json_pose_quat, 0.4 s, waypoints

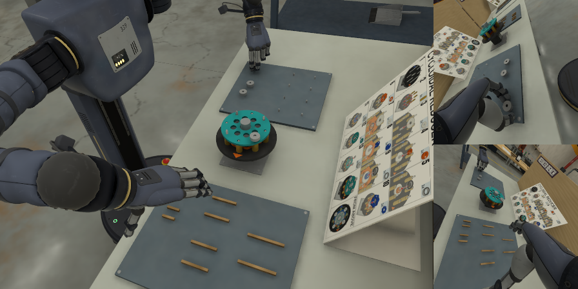R 539 -360 192, 0 0 -100, 34 94 0, 96, tips 15 -26 115, 21 119 115, 4 121 117, -12 121 113, -28 117 92. L 359 339 15, 0 0 -100, -58 82 0, 31, tips 15 -24 124, 24 -70 125, 7 -70 125, -10 -40 66, -22 -39 60. Base. Camera 830 -571 707, -41 55 -73, 85 51 -9
{"right": {"position": [0.539, -0.360, 0.192], "rotation": [0.001, 0.174, 0.985, 0.000], "gripper": 0.096, "thumb": [0.015, -0.026, 0.115], "index": [0.021, 0.119, 0.115], "middle": [0.004, 0.121, 0.117], "ring": [-0.012, 0.121, 0.113], "little": [-0.028, 0.117, 0.092]}, "left": {"position": [0.359, 0.339, 0.015], "rotation": [0.003, -0.304, 0.953, 0.002], "gripper": 0.031, "thumb": [0.015, -0.024, 0.124], "index": [0.024, -0.070, 0.125], "middle": [0.007, -0.070, 0.125], "ring": [-0.010, -0.040, 0.066], "little": [-0.022, -0.039, 0.060]}, "base": [0.000, 0.000, 0.000]}

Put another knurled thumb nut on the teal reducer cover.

{"right": {"middle": [0.004, 0.120, 0.117]}, "left": {"gripper": 0.020, "thumb": [0.015, -0.028, 0.124], "index": [0.024, -0.063, 0.125], "middle": [0.007, -0.062, 0.125], "little": [-0.021, -0.039, 0.060]}}
